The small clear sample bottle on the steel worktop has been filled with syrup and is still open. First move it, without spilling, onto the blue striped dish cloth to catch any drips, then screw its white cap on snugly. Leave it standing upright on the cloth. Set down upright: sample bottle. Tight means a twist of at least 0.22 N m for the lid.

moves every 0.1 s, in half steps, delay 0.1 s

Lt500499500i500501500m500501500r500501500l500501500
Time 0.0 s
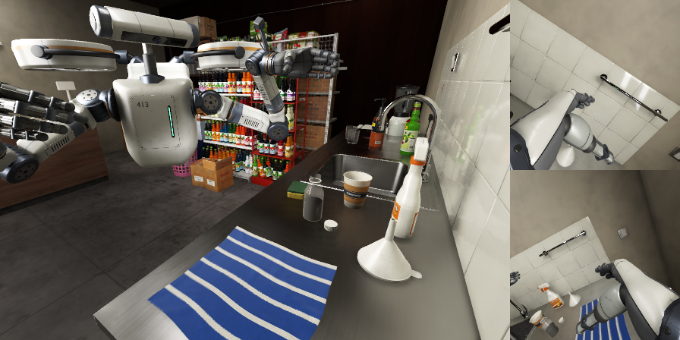C520 R425509347586535538546479414096t515488623i521606624m504606625r487607622l472604602e342543390 L533487398511526404402518494096t515512623i521394624m504394625r487393622l472396602e523538472

L504506501t500496501i500505501m500505500r500505500l500503502
L511514502504502501500t500495501i500505501r500505500
L523528507509502502500t500495501m500500501r500504500l500503502
L536544510511504502500t500498500m500502500
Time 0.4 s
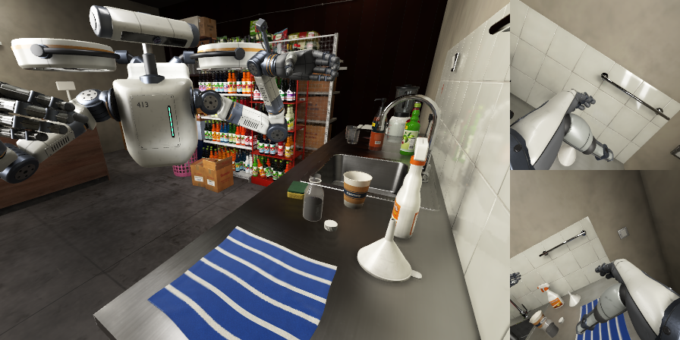C520 R425509347586535538546479414096t515488623i521606624m504606625r487607622l472604602e342543390 L536490399510529405402518495093t515507624i521400625m504398626r488398622l472399604e521542472

L549558514516504503500
L556568515519506503500t500501500
L552578519520506504500
L546582524520506504500
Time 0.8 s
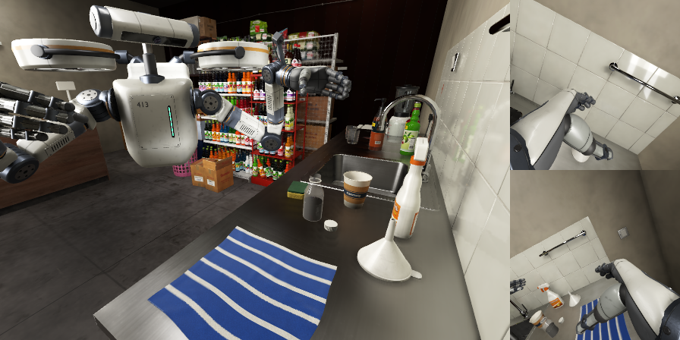C520 R425509347586535538546479414096t515488623i521606624m504606625r487607622l472604602e342543390 L547505402505542409401515502092t515507624i521400625m504400625r488399622l472400605e514552474

L530584529520506504500e463538527
L516588533520504504500e460536531
L508590536520504504500
L504590538520506504500
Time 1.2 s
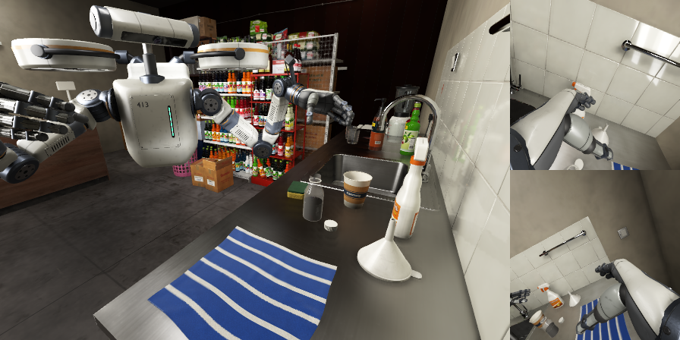C520 R425509347586535538546479414096t515488623i521606624m504606625r487607622l472604602e342544390 L551525409500555416401511508092t515507624i521400625m504400625r488399622l472400605e505561480

L500590540520506504500
L498590541520506504500
L497590543520506504500
L496588541520506504500
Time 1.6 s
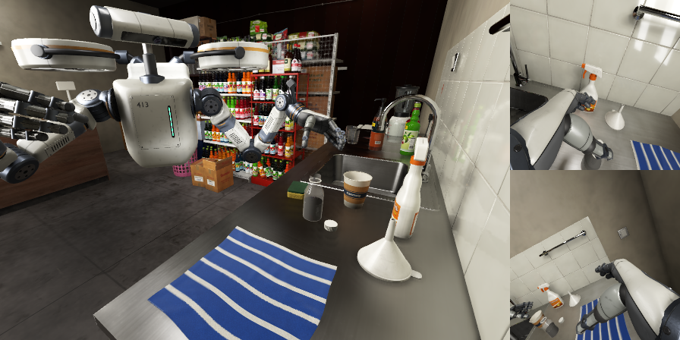C520 R425509347586535538546479414096t515488623i521606624m504606625r487607622l472604602e342543390 L550545418494566425401506514092t515507624i521400625m504400625r488399622l472400605e494567486

L494582540520506504500
L494572537520506504500
L496554529516504503500
L498536520509502502500
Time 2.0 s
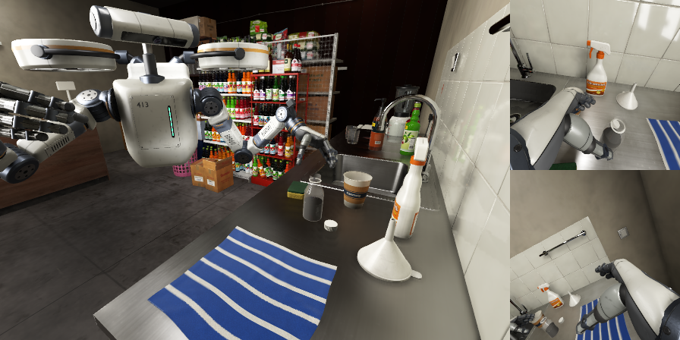C520 R425509347586535538546479414096t515488623i521606624m504606625r487607622l472604602e342543390 L549561427489575435402501518092t515507624i521400625m504400625r488399622l472400605e486569491

L499520510504502501500
hold
hold
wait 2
L498504493t500495500i500505500m500505500r500505500l500504502
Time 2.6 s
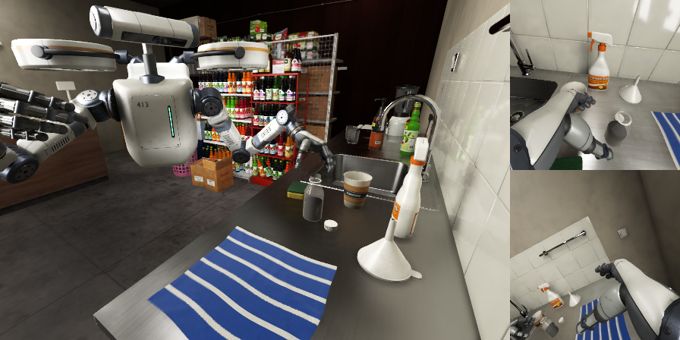C520 R425509347586535538546479414096t515488623i521606624m504606625r487607622l472604602e342544390 L549563428488577437402500519092t515507624i521400625m504400625r488399622l472400605e485569492

L496510486
L494518476t500495500i500505500m500505500r500505500l500504502
L492528467t500499500i500501500m500501500r500504500l501503501
L490536457t500488501i500506501m500504500
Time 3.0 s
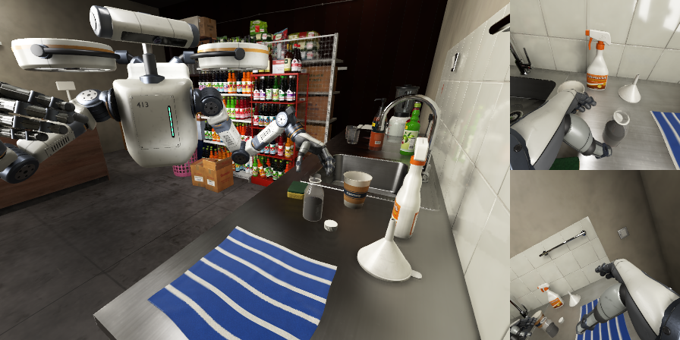C520 R425509347586535538546479414096t515488623i521606624m504606625r487607622l472604602e342544390 L548565425488577437402500519082t515502624i521405625m504405625r488404622l472404607e484570491

L490542454t500497500i500502500m500503500
L492544458t500489500i500506500m500503500
L492542467t500504499i500499499m499500500
L494532473m500499500
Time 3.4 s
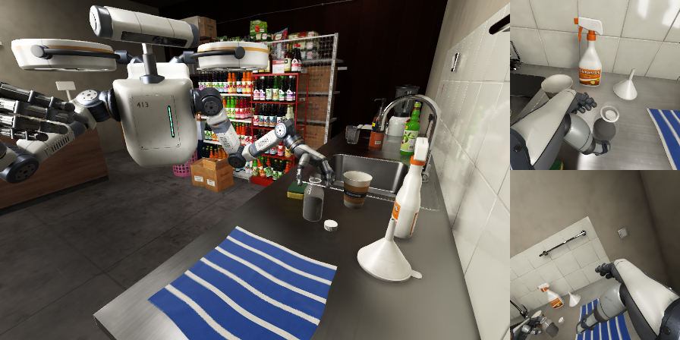C520 R425509347586535538546479414096t515488623i521606624m504606625r487607622l472604602e342543390 L546575415488577437402500519068t515493625i521411626m504408625r488407622l473406607e480574486

L496522480i500497500
L496514489
L498508493
hold
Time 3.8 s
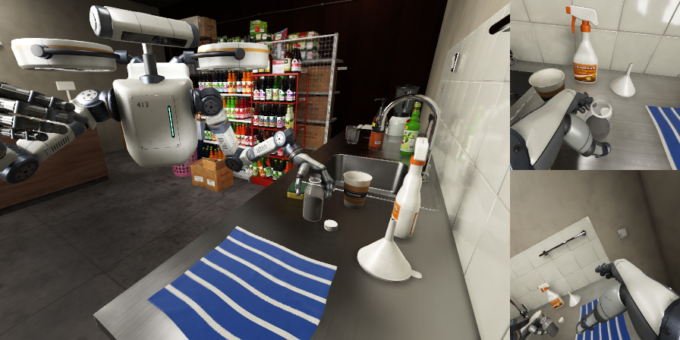C520 R425509347586535538546479414096t515488623i521606624m504606625r487607622l472604602e342543390 L545580411488577437402500519076t515499624i521408625m504407625r488407622l473406607e479575484

hold
hold
Rt500505501i500495501m500495500r500495500l500497502 Lt500493500i500504500m500505500r500505500l500510502
hold
Rt500504501m500495500r500496500l500497502 Lt500494500i500504500m500505500r500505500l500509501
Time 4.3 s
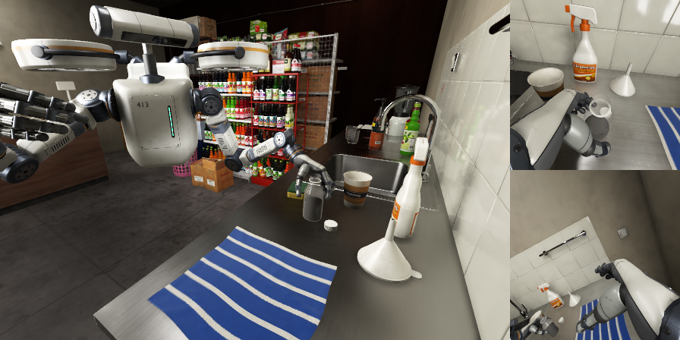C520 R425509347586535538546479414095t515492624i521601625m504602625r488602622l472602604e342544390 L545580411488577437402500519068t515494624i521411626m504411625r488411622l473414609e479575484

Rm500498500 L499500502t500495500i500504500m500505500r500505500l500505500
Lt500495500i500504500m500505500r500505500l500505500
L497500500t500495500i500504500m500505500r500505500l500505500
Lt500496500i500505500m500505500r500505500l500505500
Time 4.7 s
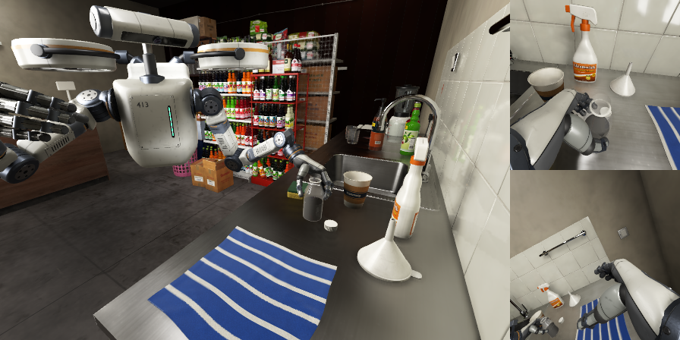C520 R425509347586535538546479414092t515493624i521601625m504601625r488601622l472601604e342544390 L545580411488577437402500519057t515488624i521415626m504416625r488417622l473421609e479575484

Lt500496500m500499500r500505500l500505500
Lt500497500i500501500m500501500l500497500
Lt500488499i500505500m500503499
Lt501480497i500510499m500506499
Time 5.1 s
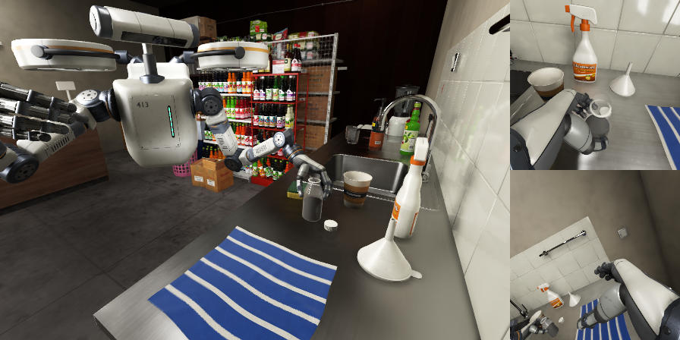C520 R425509347586535538546479414092t515493624i521601625m504601625r488601622l472601604e342544390 L545580411488577437402500519055t515487624i521416626m504417625r488421622l473422609e479575484

Lt501478496i500512499m500507499
Lt501477496i500514499m500509499r500502500
L500498500r500503500l500502500
L500490500t502478496
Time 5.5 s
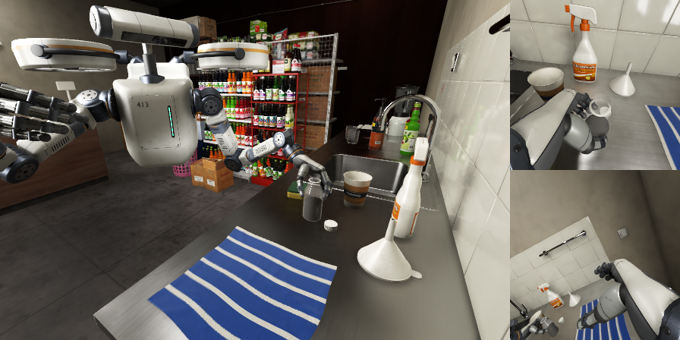C520 R425509347586535538546479414092t515493624i521601625m504601625r488601622l472601604e342544390 L545580411488577437402500519051t515484624i521417626m504418625r488423622l473421609e479575484

L500482500i499514498
L497472495
L491466489500502500500
L483464477500506500500
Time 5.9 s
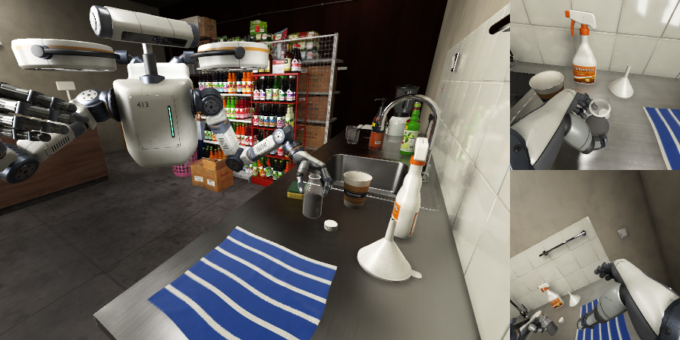C520 R425509347586535538546479414092t515493624i521601625m504601625r488601622l472601604e342544390 L544576410488577437402500519051t515484624i521417625m504418625r488424622l473422609e480574484

L472468465500510500500
R503504500 L460480449500514500500
R506512500500502500500 L451488438500518500500
R513526501503506500500 L444494430498518499500
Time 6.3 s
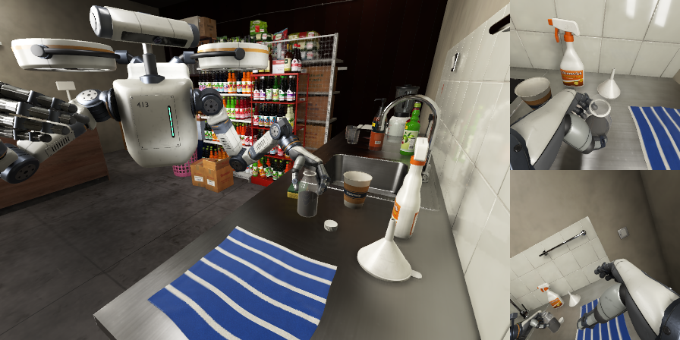C520 R426510347586535537546479414092t515493624i521601625m504601625r488601622l472601604e342544391 L536570400481577439404500529051t515484624i521417625m504418625r488424622l473422609e485574479

R521540500506508500500 L441498427498520499500
R530558499506512500500 L438498425499520502500e515500465
R538570499506514500500 L440498423499520502500
R544576499508516499500 L440500423500520500500
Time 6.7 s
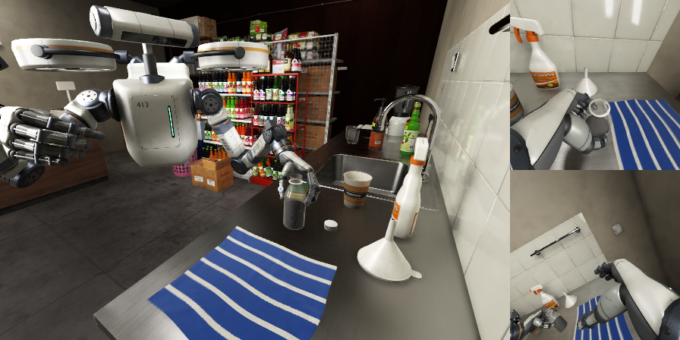C520 R432521347589534531539482409092t515493624i521601625m504601625r488601622l472601604e342550395 L523570383473577442409500543051t515484624i521417625m504418625r488424622l473422609e488574471

R544580499508516499500 L441498425500520500500
R543580500508516499500 L440498426500520500500
R544580501507516501500 L438498425500520500500
R543578500507516501500e532542528 L441500425499520502500
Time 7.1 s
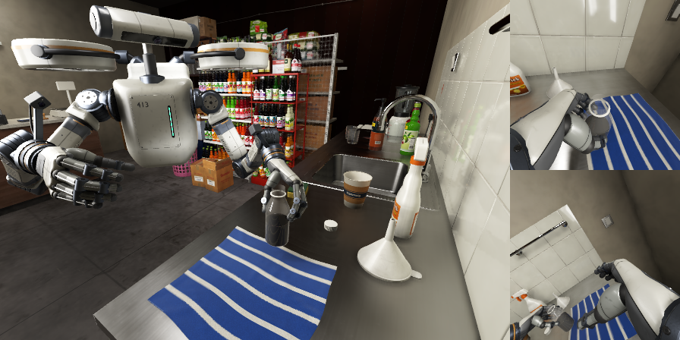C520 R442538347592532523527488405092t515493624i521601625m504601625r488601622l472601604e346559400 L510570367464577447417500556051t515484624i521417625m504418625r488424622l473422609e490574459

R543580500508516499500e539544531 L443500426499520502500
R543580500508516499500e543542533 L446504434498518499500
R543578500507516501500e546540535 L452510442498514499500
R543578500507516501500 L464518456499510502500
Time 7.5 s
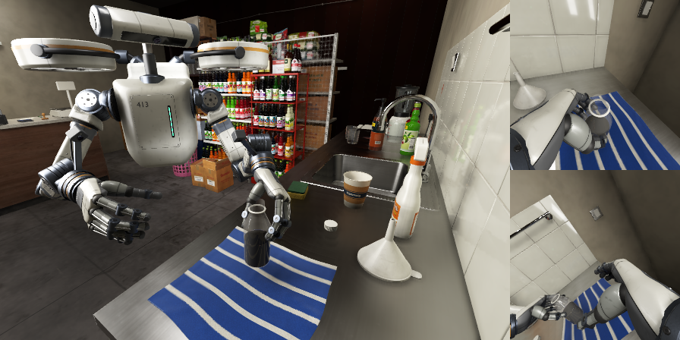C520 R451555346594530513516494401092t515493624i521601625m504601625r488601622l472601604e355568407 L498572352458577452425500566051t515484624i521417625m504418625r488424622l473422609e489573448

R543578500508516499500 L475524468499508502500
R540570500508514499500 L486528483
R533560502506512500500 L492528493498502499500
R523542501504510501500 L498524499
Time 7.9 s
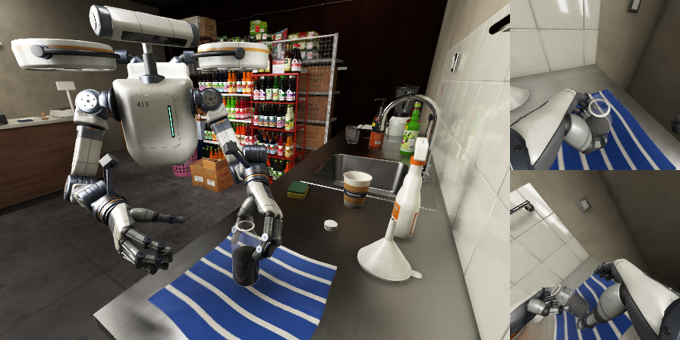C520 R460570346596529505506499400092t515493624i521601625m504601625r488601622l472601604e365574414 L494578347456577454428500569051t515484624i521417625m504418625r488424622l473422609e486573446

R514528502 L502516501
R506512500500504500500 L502508501
R503504500500502500500 L500504500
R500500500
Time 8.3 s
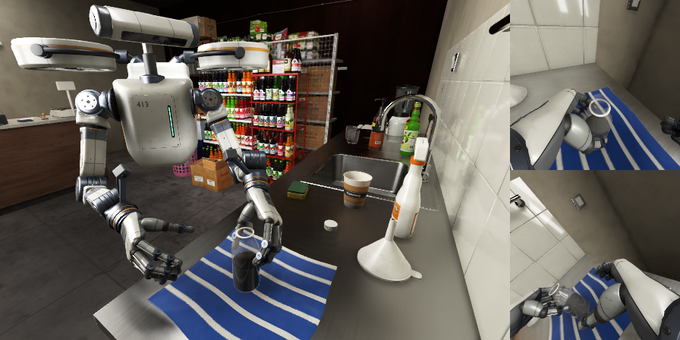C520 R462573346596529502502500400092t515493624i521601625m504601625r488601622l472601604e368575417 L494580347456576453428501569051t515484624i521417625m504418625r488424622l473422609e486574447

hold
hold
hold
Rt500505500i500495500m500495500r500495500l500496502 Lt501489499i500507500m500504500
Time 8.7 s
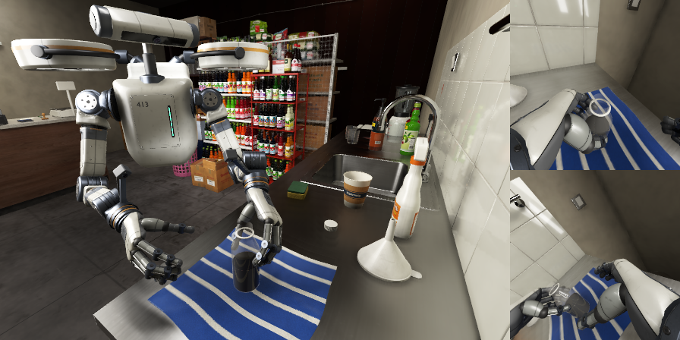C520 R462573346596529502503500400092t515493624i521601625m504601625r488601622l472601604e368575417 L494580347456577453428501569051t516484624i521417625m504418625r488424622l473422609e486574447

Lt500501500i500501500m500501500
Rt500504500i500495500m500495500r500495500 L500502500t500502500i500498500m500498500r500498500l500498500
Rt500502500i500498500m500499500l501498501 Lt500503500i500496500m500496500r500495500l500495500
Rt500510501i500494501m500497500 Lt500511500i500490500m500490500r500485500l500488500
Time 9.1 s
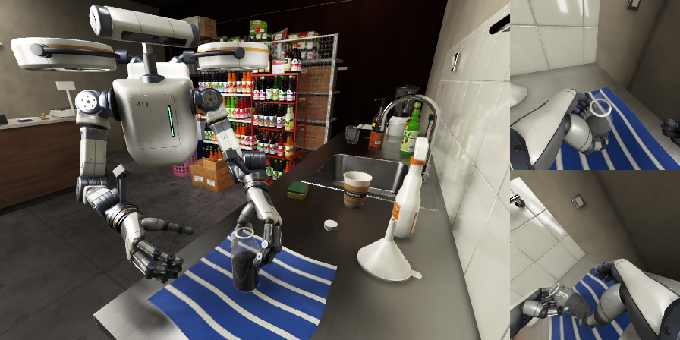C520 R462573346596529502503500400081t515499625i521594625m504595625r488596622l472597606e368575417 L494580347456577453428500569057t516487624i521415625m504415626r488422622l472420609e486574447

Rt500504500i500498500m500499500 L500500503t499513500i500490500m500490500r500486500l501490499
Rt500498500i500501500 L503492505t499509500i500497500m500496500
Rt500495499 L511482509t500502500l500497499
L520468517
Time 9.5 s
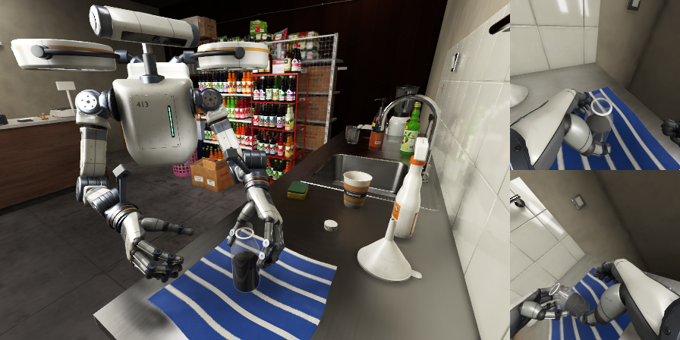C520 R462573346596529502503500400078t515500625i521594626m504594625r488595622l473596607e368575417 L495579348456577453428500569075t515499624i521408626m504408626r488408622l474412609e486574448

L527456527t500499500
L536446534503500500500
L544444541504500498500
R501500498 L553454546508496494500
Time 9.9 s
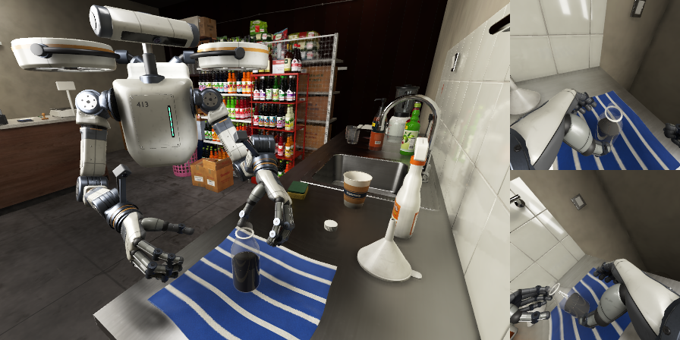C520 R462573346596529502503500400080t515499624i521594626m504594625r488595622l473596607e368575417 L501569354456577454428500569074t515498624i521408626m504408626r488408622l472407608e491572449

R507502498500498500500 L560472550514492491500
R517504496500494500500 L572490555519490487500
R528508492500490500500 L580506557524488484500
R540512490500486500500 L583516557527486481500
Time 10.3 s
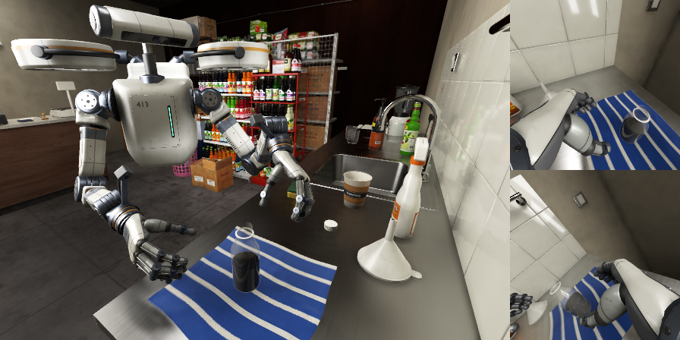C520 R465574346595529507507500400080t515499624i521594626m504594625r488595622l473596607e369573413 L518565368467586462423498563074t515498624i521408626m504408626r488408622l472407608e502566454

R550514488500482500500 L585518558528484480500
R555514489500482500500 L583518560528484480500
R555516489500486500500 L585520558528484480500
R555516495500490500500e540470466 L583520557528484480500
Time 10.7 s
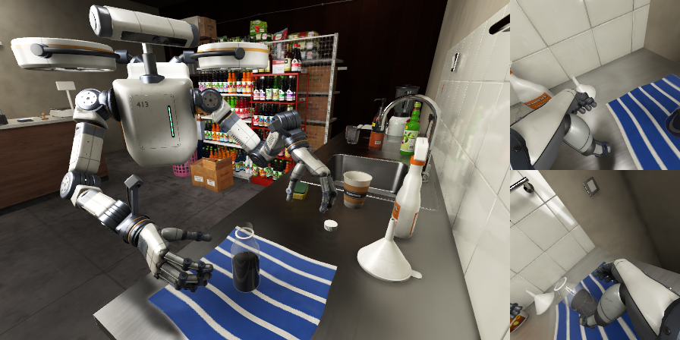C520 R477578344594529519520500402080t515499624i521594626m504594625r488595622l473596607e373565400 L536569381484596479415497553074t515498624i521408626m504408626r488408622l472407608e508561460

R554518499500494500500 L582522558528484480500
R552518508500496500500 L570528551526486483500
R547516510 L559536541520490486500
R539512507 L540542527514492491500
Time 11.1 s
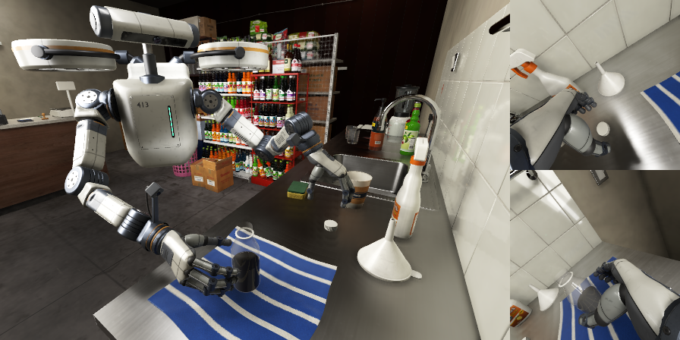C520 R488581346593529522523500403080t515499624i521594626m504594625r488595622l473596607e383561398 L552575393497600496410499544074t515498624i521408626m504408626r488408622l472407608e512557464

R529510507 L524544515508496494500
R519506503e517490496 L509536508
R510504501 L503526503501500498500
L500514500
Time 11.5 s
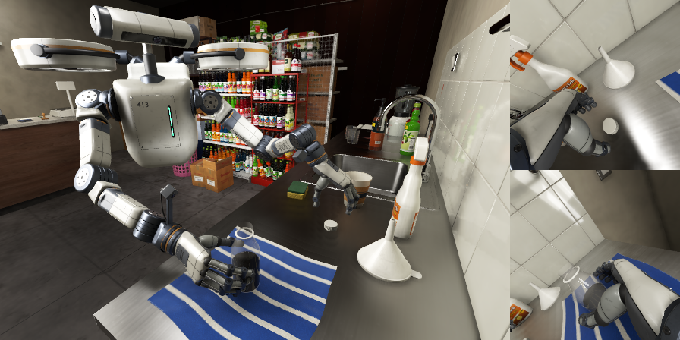C520 R493583347593529522523499403080t515499624i521594626m504594625r488595622l473596607e388559398 L556583396500600500409500542074t515498624i521408626m504408626r488408622l472407608e511558466

hold
hold
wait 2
Rt500506500i500496500m500495500r500495500l500496502 L500506497t500490500i500510500m500510500r500510500l500505501
R499500502e494494492 L500514497t500493500i500503500m500502499r500505500l500504501
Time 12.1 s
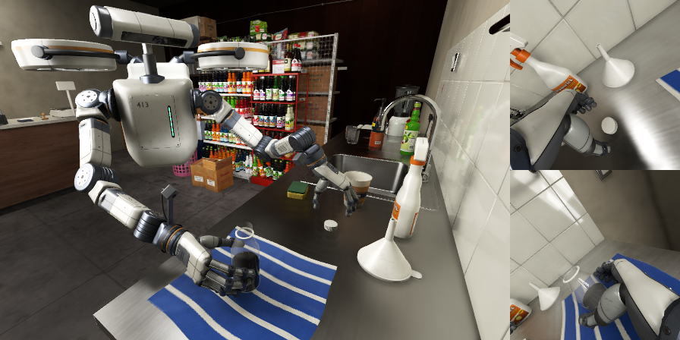C520 R493583347593529522523500403079t515500624i521594626m504594625r488595622l473596607e388560398 L556584396500600500409500542073t515497625i521409626m504409626r488408622l472407608e510559466

Rt500506500i500496500m500495500r500495500l500496502 L498524496t500497500i500502500m500503500r500503500l500505501
R497500500t500505500i500496500m500495500r500495500l500494501 L497532497t500497500i500504500m500505500r500504500l500505500
Rt500505500i500496500m500495500r500495500l500495501 L498536499i500504500m500505500
R499500502t500505500i500496500m500495500r500495500l500497500 L498534499i500504500m500504500
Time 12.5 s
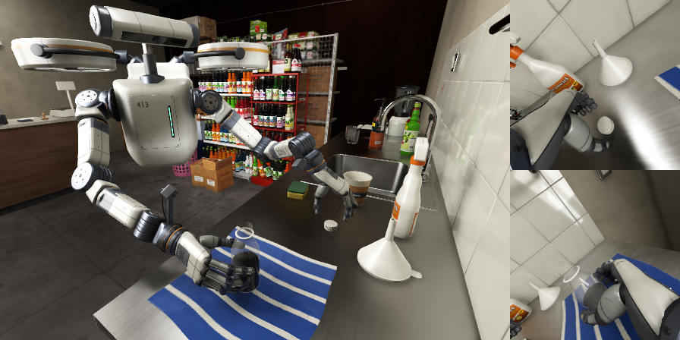C520 R492583347593529522523500403065t515507624i521588626m504587625r488588622l473587610e387559397 L555589395500600500409500542059t515490625i521416626m504416626r488416622l473416609e508561466

Rt500505500i500496500m500495500r500495500l499501499 L500528497t500492499i500503499m500503499
Rt500505500i500496500m500495500r500495500l499502498 L500522500t501481497i500510499m500506499
Rt500504500i500496500m500501500r500495500 L500514500t500501500i500501500m500499500
Rt500499500i500495500m500501500r500495500 L500508500m500498501
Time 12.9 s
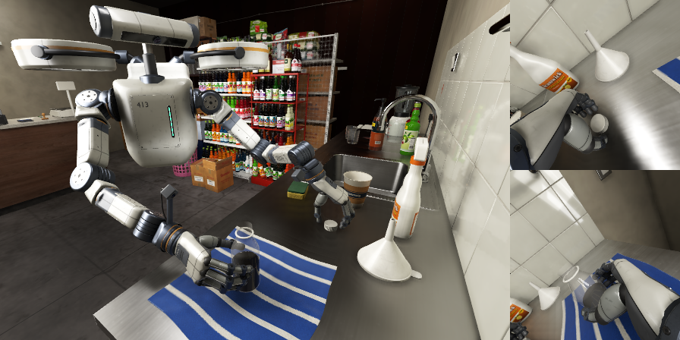C520 R492583347593529522523500403056t515512624i521583626m504583626r488581622l473584610e386559397 L555595395500600500409500542039t516477623i521423625m504422625r488418622l472416609e507562467

Rt500499500i500501500m500499500l500496500 Li500495500
Rt501512499i500495499m500496499r500499500l500495500 Li500498500
Rt501525497i500489499m500493499r500497499
Rt502533493i500484498m500491498r500495499
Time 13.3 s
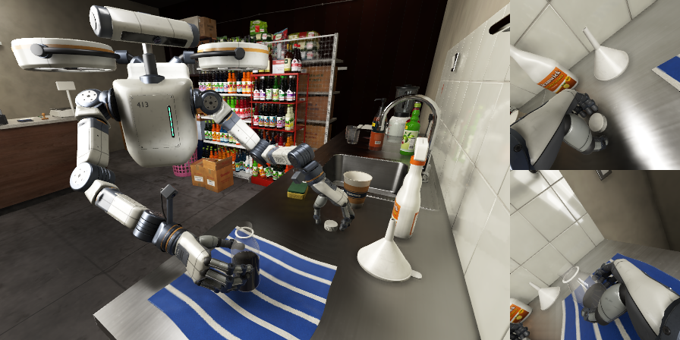C520 R492583347593529522523500403054t515513624i521581625m504582625r488579622l473580609e386559397 L556596395500600500409500542053t515487624i521419625m504419626r488418622l472416609e507562467

Rm500491498 Lt500495500i500505500m500506499r500505500l500506500
Rt502531492i499482497m500488498l500497500
Rr500494499 Lt500495500i500505500m500505500r500505500l500506500
Rt501530492i500481497l500498500 Lt500496500i500505500m500505500r500505500l500506500
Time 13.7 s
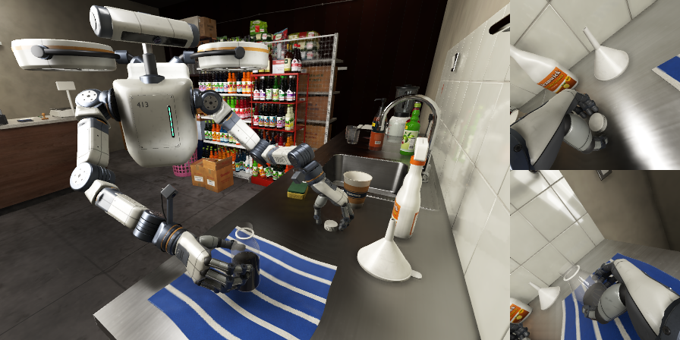C520 R492583347593529522523500403051t516516624i521581625m504582625r487579621l473578609e386559397 L555596395500600500409500542045t515483624i521423625m504424625r488423622l472422609e507562467

Ri500482497 L500500497t500496500i500505500r500505500l500506500
Lt500496500i500505500m500505500r500505500l500506500
Lt500496500i500505500m500505500r500505500l500505500
Lt500496500i500505500m500505500r500505500l500505500
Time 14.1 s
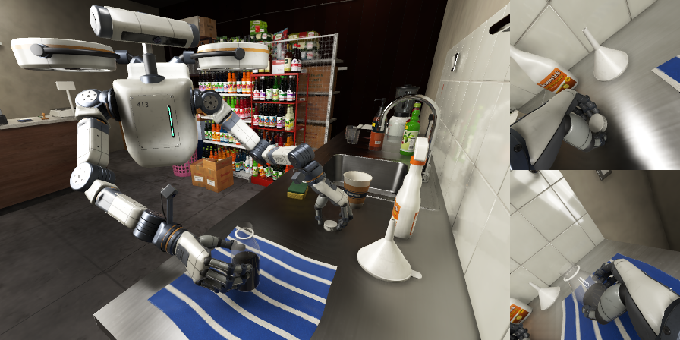C520 R492583347593529522523499403051t516515624i521580625m504581625r487578621l473577609e386559397 L555596394500600500409500542035t515479624i521429625m504429625r488429622l472429609e507562466

Lt499500500i500505500m500502500r500505500l500505500
Lt500493498i500503499r500504500l500502500
Lt501480495i500507498m500504499
Lt503469490i500513496m500507497
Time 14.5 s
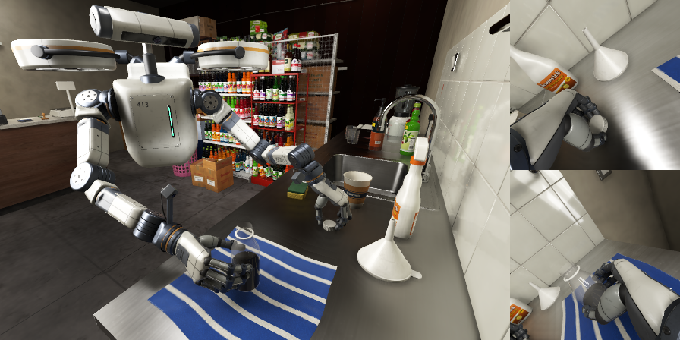C520 R492583347593529522523499403051t516515624i521580625m504581625r487578621l473577609e386559397 L555596394500600500409500542031t515478624i521432625m504431626r488435622l472434609e507562466

Lt503470490i499516495m500509496
Rt500531492m501490498r501495500 L500498500i499518495m501511496r500502500l500501500
L500492500
L498480499
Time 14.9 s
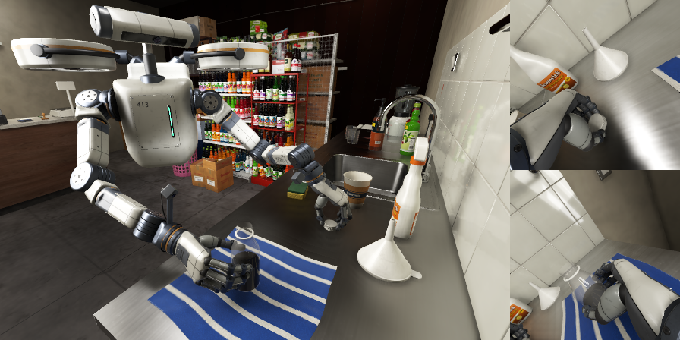C520 R492583347593529522523500403051t515515624i521580625m504581625r487578622l473577609e386559397 L555596394500600500409500542029t515475624i521431625m504431625r488436622l472434609e507562466

L497466497
L489452491500498500500
L479442484500496500500
L463440473500494500500e513486467
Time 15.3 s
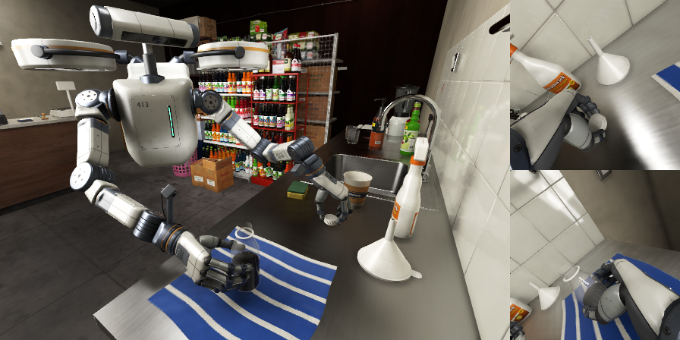C520 R492583347593529522523500403051t515515624i521580625m504581625r488578622l473577609e386559397 L554587393500600500409500541029t515475624i521431625m504430625r488437622l472435609e509560464

L449440461500490500500
L437444453500488500500
L428448445500486500500
L427450444500486500500
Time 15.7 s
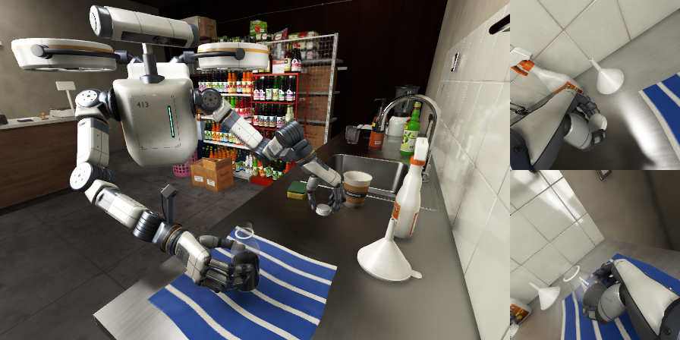C520 R492583347593529522523500403051t515515624i521580625m504581625r488578622l473577609e386559397 L542575384500600500406500534029t515475624i521431625m504430625r488437622l472435609e509558450

L428452445500488500500e486482419
L440460453499490502500e515456447
L455472466499492502500e549422477
L466480478502492501500e553412488
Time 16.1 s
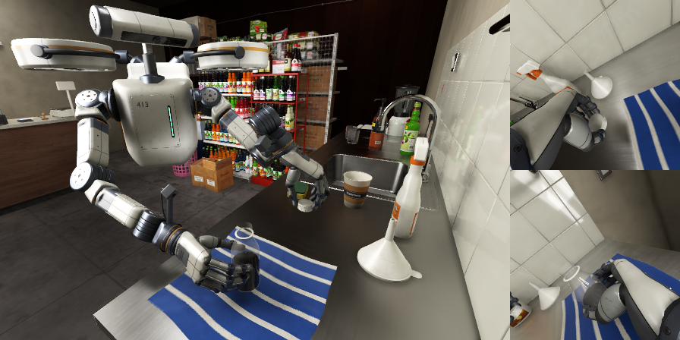C520 R492583347593529522523500403051t515515624i521580625m504581625r488578622l473577609e387559397 L529566374501600500403501526029t515475624i521431625m504430625r488437622l472435609e509553439

L467480479502492501500e536418481
L460476470500492503500e521418467
L454470465500492503500e510414455
L448466462500490500500e497416449
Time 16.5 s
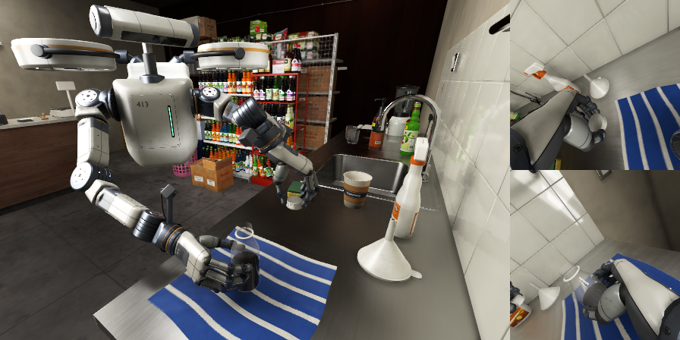C520 R492583347593529522523500403051t515515624i521580625m504581625r488578622l473577609e387559397 L521561368500600500402500520029t515475624i521431625m504430625r488437622l472435609e517535434

L439460454500488500500e477414435
L431458448500488500500e461416429
L431466448500488500500e450434432
L434480451500492500500e445452444
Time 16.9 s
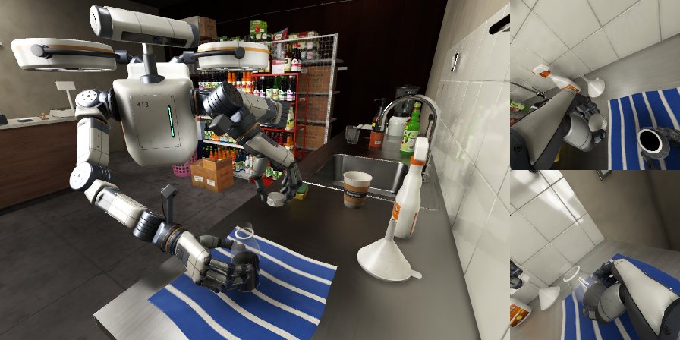C520 R492583347593529522523500403051t515515624i521580625m504581625r488578622l473577609e386559397 L506552357500600500401500511029t515475624i521431625m504430625r488437622l472435609e510514417

L443498458499496502500e452468455
L457510467e461480466
L473516479e476488482
L486514488498500499500e485496487
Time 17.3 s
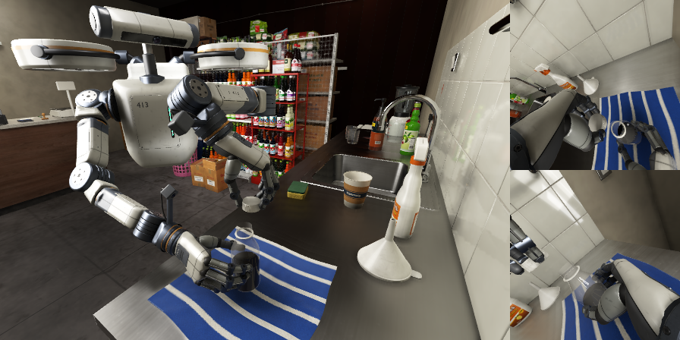C520 R492583347593529522523500403051t515515624i521580625m504581625r488578622l473577609e386559397 L495552348500600500400500507029t515475624i521431625m504430625r488437622l472435609e502508409

L494512495e492500493
L498508499500500500500e498496499
Le498494499
hold
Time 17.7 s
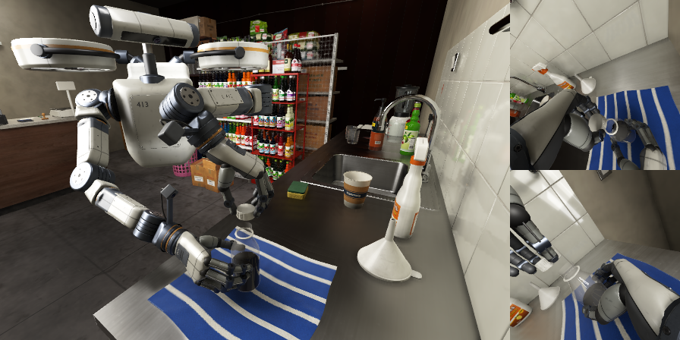C520 R492583347593529522523500403051t515515624i521580625m504581625r488578622l473577609e387559397 L493554347500600500400500507029t515475624i521431625m504430625r488437622l472435609e501508409

hold
hold
Lt504473491i499519494m500512496
hold
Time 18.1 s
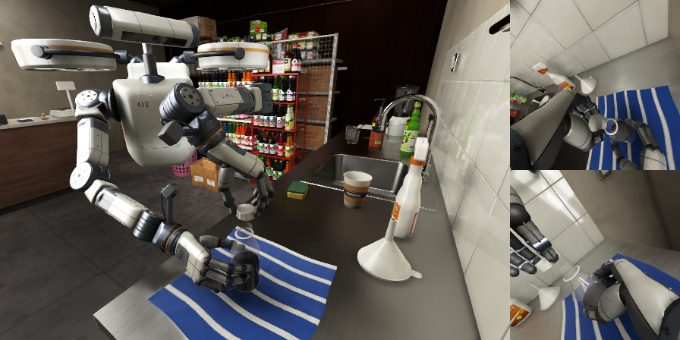C520 R492583347593529522523500403051t515515624i521580625m504581625r488578622l473577609e386559397 L494554347500600500400500507029t516475624i522431625m504431625r488437622l472435609e501508409

hold
L498504499
L497508495e496496499
L494514492t501472491e491492495
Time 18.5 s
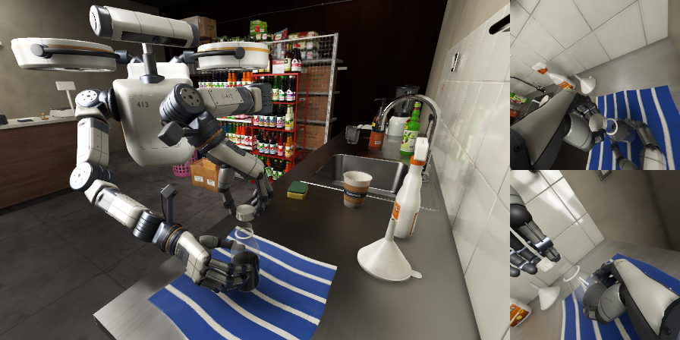C520 R492583347593529522523500403051t515515624i521580625m504581625r488578622l473577609e386559397 L493554347500600500400500507028t517475624i522431625m503432625r488437622l472435609e501508409

L495516490e491494495
L497518495e492504493
L498518496
L498518499
